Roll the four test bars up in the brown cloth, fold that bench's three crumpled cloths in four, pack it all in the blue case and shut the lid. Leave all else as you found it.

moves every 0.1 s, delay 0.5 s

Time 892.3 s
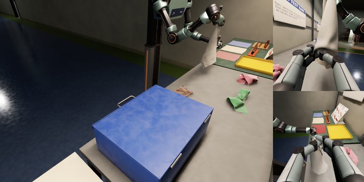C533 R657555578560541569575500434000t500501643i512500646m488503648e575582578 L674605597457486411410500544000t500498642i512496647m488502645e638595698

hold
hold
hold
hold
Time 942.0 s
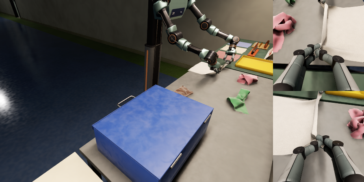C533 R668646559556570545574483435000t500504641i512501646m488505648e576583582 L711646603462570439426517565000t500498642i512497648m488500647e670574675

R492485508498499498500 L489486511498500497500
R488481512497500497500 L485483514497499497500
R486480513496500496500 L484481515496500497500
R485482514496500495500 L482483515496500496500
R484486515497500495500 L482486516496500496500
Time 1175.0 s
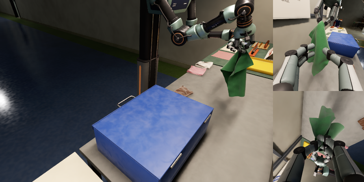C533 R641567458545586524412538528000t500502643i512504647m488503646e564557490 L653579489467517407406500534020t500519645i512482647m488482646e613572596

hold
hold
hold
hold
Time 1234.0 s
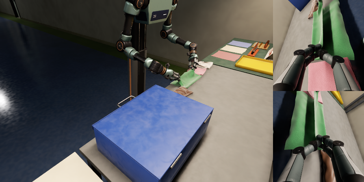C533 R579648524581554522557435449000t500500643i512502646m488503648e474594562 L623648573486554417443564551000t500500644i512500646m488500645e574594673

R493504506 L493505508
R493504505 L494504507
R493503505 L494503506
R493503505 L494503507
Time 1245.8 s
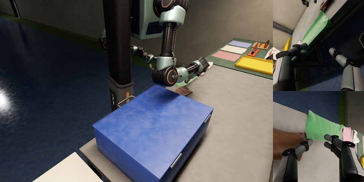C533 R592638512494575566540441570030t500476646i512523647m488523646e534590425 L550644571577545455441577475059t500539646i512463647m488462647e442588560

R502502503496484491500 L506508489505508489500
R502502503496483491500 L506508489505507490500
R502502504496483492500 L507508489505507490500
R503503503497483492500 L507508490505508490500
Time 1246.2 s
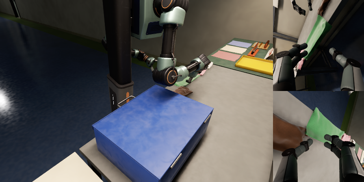C533 R594638513491580560514442580030t500476646i512523647m488523646e535592431 L553648566578536449451586486059t500539646i512463647m488462647e449591558

R502503503497483492500 L508508490505508490500
R502503503497483492500 L507508489505507490500
R502504503496482493500 L507509488504507490500
R502505503496482493500 L506510487504506492500
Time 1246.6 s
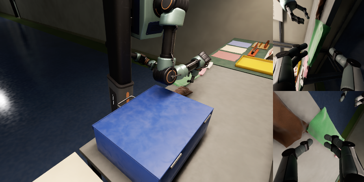C533 R594639514489584553486446583030t500476646i512523647m488523646e537595439 L556651562578528443464593497059t500539646i512463647m488462647e456593557

R502505503497482494500 L507511485503505494500
R502505503498482494500 L506513482502503496500
R502504503497482494500 L506515480
R501504502497484494500 L505515480
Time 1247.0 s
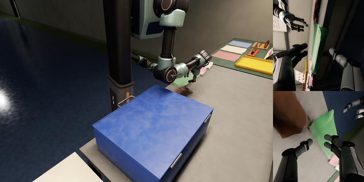C533 R596641515486588546460453579030t500476646i512523647m488523646e538596446 L560655557575521437479597507059t500539646i512463647m488462647e465595558

R501502502498489496500 L503509486
L501503494
R499499500
hold
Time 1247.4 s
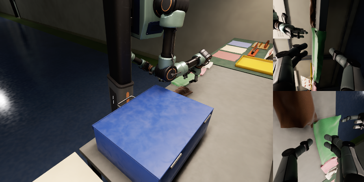C533 R597644517483591538437461566030t500476646i512523647m488523646e540597453 L563660551572517433488599511059t500539646i512463647m488462647e472596556

hold
L499499500
L499499501
hold
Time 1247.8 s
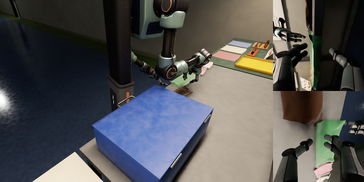C533 R597645517483593533427465559030t500476646i512523647m488523646e540597456 L564663546572517433487599511059t500539646i512462647m488462647e475597555

hold
hold
R497504499t500503499i500499500m500499500 L502499496t500502500i500498500m500499500
R494509499t500507498i500496499m500496499 L505499493
R493511499t500503500i500498500m500499500 L507499491t500501500i500499500
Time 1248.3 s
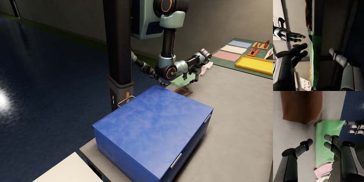C533 R597645517483593533427465559030t500476646i512523647m488523646e540597456 L564663546572517433487599512059t500539646i512462647m488462647e475597555

R493511499t500506499i500495499m500495499 L507499491
R494511499t500497501i500500501m500500501 L507499491
R495510499 L507499491
R497508500t500496501m500502501 L508498490
R497507500 L509498490
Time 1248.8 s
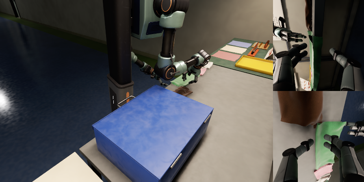C533 R596648517483593533427465559023t500481644i512521646m488521646e538597456 L566663544572517433487599512061t500540646i512461647m488462647e476597554

R498507501 L509498491
R498506501 L508499492
L504499494
hold
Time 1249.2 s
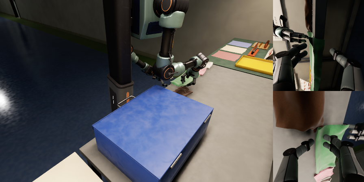C533 R594652517483593533427465559025t500478645i512521647m488520647e537597456 L569663540572517433487599511061t500540646i512461647m488462647e478597552

R499500499 L499499499
hold
R499500500t500504500i500495500m500495500 Lt500496500i500504500m500504500
R498500501t500505500i500494500 L499498500t500495500i500505500m500505500
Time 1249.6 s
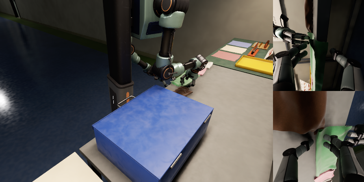C533 R594655517483593533427465559025t500478645i512521647m488521647e536596456 L573663537572517433487599512061t500540646i512461647m488462647e481596550

R497501502i500494500m500494500 L498497501t500495500i500505500m500505500
R497501502t500505500i500494499m500494499 L496496502t500495500i500505500m500505500
R497500502t500504501i500494500m500494500 L496496503t500495500i500505500m500505500
R497500502t500504501i500494500m500495500 L495496504t500495500i500505500m500505500
R497500502t500505500i500495500m500495500 L494496504t500494500i500505500m500505500
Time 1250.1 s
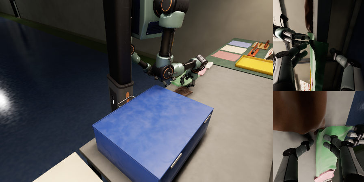C533 R593655517483593533427465559022t500480645i512519647m488519647e536596456 L573663537572517433487599512058t500538646i512463647m488463647e481596550

R497501502t500506500i500494500m500495500 L494496504t500494500i500505500m500505500
R497501502t500506500i500494500m500495500 L495496504t500494500i500506500m500505500
R497500502t500505500i500494500m500495500 L496496504t500494500i500506500m500505500
R497500502t500505500i500493499m500494500 L496496503t500494500i500506500m500505500
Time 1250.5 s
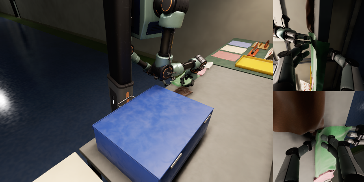C533 R593656518483593533427465559009t500486646i512512647m488512647e535596457 L572662538572517433487598512047t500532646i512468647m488469647e479596550

R497500501t500506500m500493500 L497496501t500494500i500506500m500505500
Rt500507497i500493497m500494497 L498496500t500494500i500506500m500505500
Rt500519490i500482492m500484492 L500496499t500494500i500506500m500505500
Rt500530480i500473485m500475485 L501496498t500494500i500506500m500505500
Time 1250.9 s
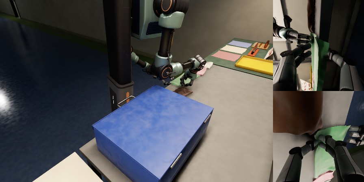C533 R592656519483593533427465559000t500492646i512507648m488508647e534596458 L570660540572517433487598512034t500526646i512474647m488474647e476596550

Rt500533478i500471483m500473484 L502496497t500494500i500506500m500506500
L503496496t500494500i500506500m500506500
L503496496t500494500i500506500m500506500
L503496496t500494500i500506500m500506500
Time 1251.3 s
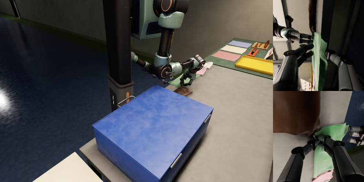C533 R591656520483593533427465559000t500493647i512506648m488506648e534596459 L569659541572517433487598512021t500518646i512481647m488480647e475596550

L503496497t500494500i500506500m500506500
L503496497t500494500i500506500m500506500
L502496497t500494500i500506500m500506500
L502497497t500495499i500507499m500506499
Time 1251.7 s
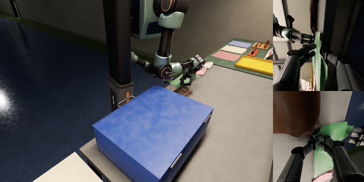C533 R591656520483593533427465559000t500495646i512505648m488505647e534596459 L570658539572517433487599512007t500511646i512488647m488486647e475596548

L502498497t500497499m500508499
L501499498t500489495i500509496m500508496
Lt500477488i500518491m500517492
Lt500467479i500526485m500525486
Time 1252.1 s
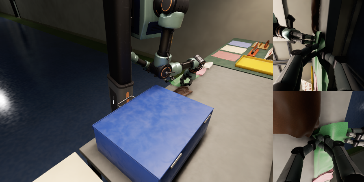C533 R591656520483593533427465559000t500495646i512505648m488505647e534596459 L572656538572517433487599511000t500506647i512493648m488492647e475596547

Lt500466476i500527483m500527484
Lt500468477
Li500526485m500526485
hold
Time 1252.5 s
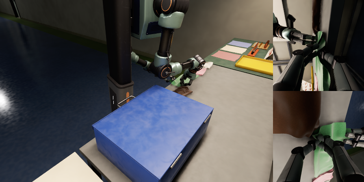C533 R591656520483593533427465559000t500495646i512505648m488505647e534596459 L572656537572517433487598512000t500506647i512494648m488494648e476596546

hold
hold
hold
hold
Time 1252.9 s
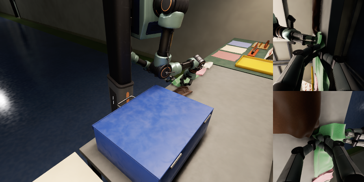C533 R591656520483593533427465559000t500495646i512505648m488505647e534596459 L572656537572517433487599511000t500502646i512498646m488495647e476596546

hold
L500499498
hold
hold
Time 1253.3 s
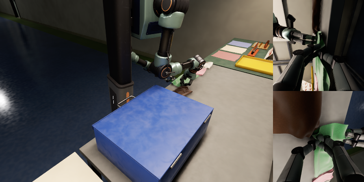C533 R591656520483593533427465559000t500495646i512505648m488505647e534596459 L572656537572517433487598512000t500502646i512498646m488495647e476596546

L499500500
hold
L499499500
hold
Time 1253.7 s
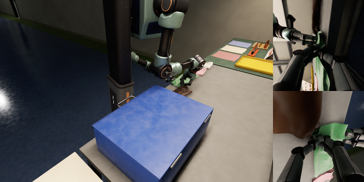C533 R591656520483593533427465559000t500495646i512505648m488505647e534596459 L573656537572517433487598512000t500502646i512498646m488495647e476596546

hold
hold
hold
hold
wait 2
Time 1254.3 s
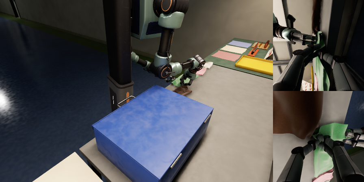C533 R591656520483593533427465559000t500495646i512505648m488505647e534596459 L572656537572517433487599512000t500502646i512498646m488495647e476596546

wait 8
R499498502501500501500 L499497502501503501500
R498497504502501503500 L498496505502505502500
R498496505503501504500t500529480i500474485m500475486 L498495506503506502500
R497495505503501504500t500524486i500478489m500480490 L497494506502506502500
R497495505503501504500t500518490i500483492m500485493 L497494506502506502500
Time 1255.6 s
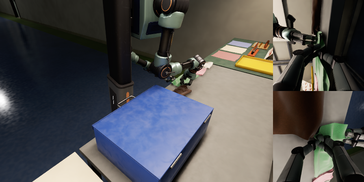C533 R591656520483593533427465559000t500495646i512505648m488505647e534596459 L572656537572517433487598512000t500502646i512498646m488495647e476596546

R497495504502501503500t500517492i500485493m500486494 L497494505502506502500
R497495504502501503500 L498494505502506501500
R497495505503502503500t500517491 L498495505502506501500
R498496503502501503500 L499497503502504501500
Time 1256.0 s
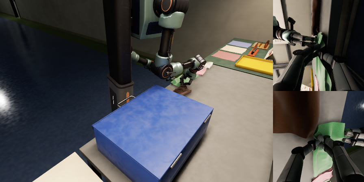C533 R590655522479591537430460558000t500495646i512504648m488505647e535596459 L572654539567521428485598516000t500502646i512498646m488495647e476596548

L499499501501502501500
R500499500
hold
hold
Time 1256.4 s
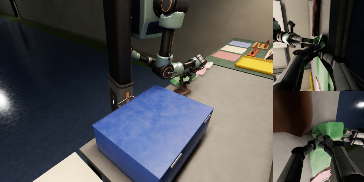C533 R589653524475588540433454558000t500495646i512504648m488505648e536596459 L571652542560525424485597520000t500502646i512498646m488495647e477597551

hold
hold
Li500524486
Lt500476483i500519489m500521488
Lt500493493i500504496m500506495
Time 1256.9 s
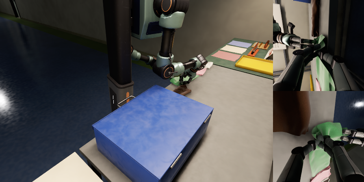C533 R589653524474588541434453558000t500495646i512504648m488505648e537597459 L571652542558526423484597521000t500502646i512498646m488495647e478597552

L499498499t500511499i500489500m500492499
Lt500516501i500485501m500488500
L500499499t500517501i500484501m500487500
Lt500511501i500490501m500492500
Lt500503500i500497500m500497500
Lt500499500
L500499499m500501500
L501498498i500501500m500501500
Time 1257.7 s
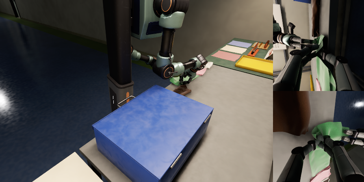C533 R589653524474588541433453558000t500495646i512504648m488505648e537597459 L571652542558526423484597521008t500513645i512488646m488487646e478597552

L502497497
L503496495
L504497495
L504497495
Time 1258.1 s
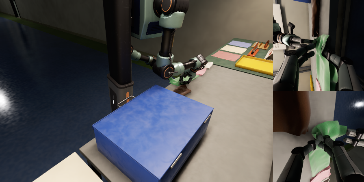C533 R589653524474588541433453558000t500495646i512504648m488505648e537597459 L571652542558526423484597521019t500519645i512482646m488482646e478597551

L504498495
L504498495
L504499496
L503499496
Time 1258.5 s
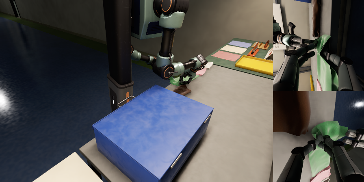C533 R589653524474588541434453558000t500495646i512504648m488505648e537597459 L572651540558526423484597521018t500518645i512483646m488483646e479596550

L502499497
hold
hold
hold
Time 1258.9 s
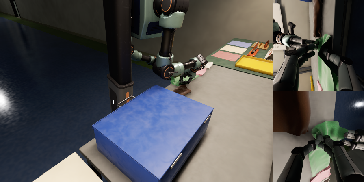C533 R589653524474588541434453558000t500495646i512504648m488505648e537597459 L574650538558526423484597521018t500518645i512483646m488483646e480596549

L495500502499499499500t500507500i500493500m500492500
L491501505498498498500t500511500i500489500m500489500
L488503506497498498500
R498499500 L489502506498498498500
R497500501 L490503507498498499500
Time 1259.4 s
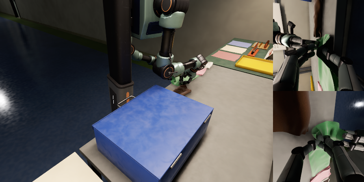C533 R589653524474588541434453558000t500495646i512504648m488505648e537597459 L575650538558526423484597521018t500518645i512483646m488483646e481596548

R496501502 L491504507499499499500
R495502503 L491505507
R495502504 L492506506
R496502503 L495507504
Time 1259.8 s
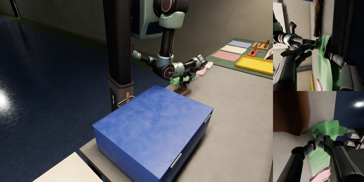C533 R589653524474588541434453558000t500495646i512504648m488505648e537597459 L571651540561522424486598517039t500529645i512473646m488473646e477596550

R497501502 L497508502
L499510500
L501510498
L503508496
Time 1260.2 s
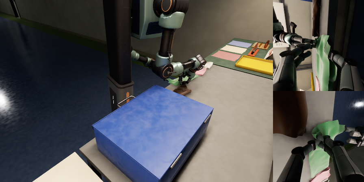C533 R588654526474588541433453558000t500495646i512504648m488505648e536596460 L568654543562521424487598516040t500529645i512472646m488472646e476597553

L504506494
L506502493
L508499492
L508498491
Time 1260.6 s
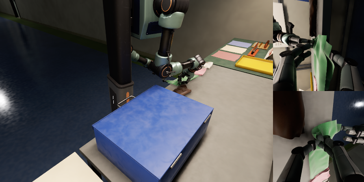C533 R587654526474588541433453558000t500495646i512504648m488505648e535596461 L568658544562521424487598516040t500529645i512472646m488472646e478597555

L507499492
L504499495
hold
hold
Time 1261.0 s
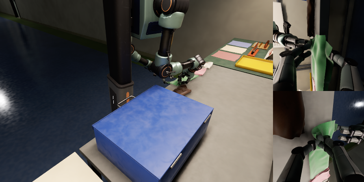C533 R587654526474588541433453558000t500495646i512504648m488505648e535596461 L570659541562521424487598516040t500529645i512472646m488472646e481597554

hold
L497500501t500496500i500504500m500504500
L495500503i500505500
L494500504t500495500m500504500
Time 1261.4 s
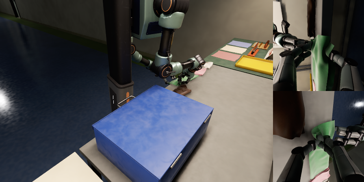C533 R587654526474588541434453558000t500495646i512504648m488505648e535596461 L572659539562521424487598516040t500529645i512472646m488472646e483597553

L494500505t500494498i500505499m500505499
L495499505t500499500i500501500m500502500
R500500499 L495498504t500494499i500505499m500505499
R501500497 L496496503t500502501i500499501m500499501
R502500496 L496494502t500501501
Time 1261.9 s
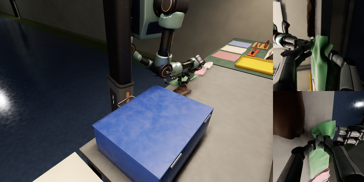C533 R587654526474588541434453558000t500495646i512504648m488505648e535596461 L571659540562521424487598516033t500526645i512476646m488476646e482597554

R503500496 L498493500t500503501
R504500496 L499494499i500499500
L500496499
R501500498
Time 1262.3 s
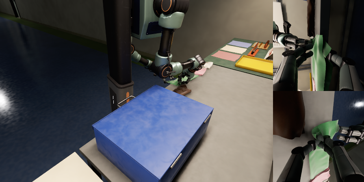C533 R587654526474588540433453558000t500495646i512504648m488505648e535596460 L569659542562521424487598516025t500521644i512479646m488479646e480597554

hold
hold
L500499499
L501500496
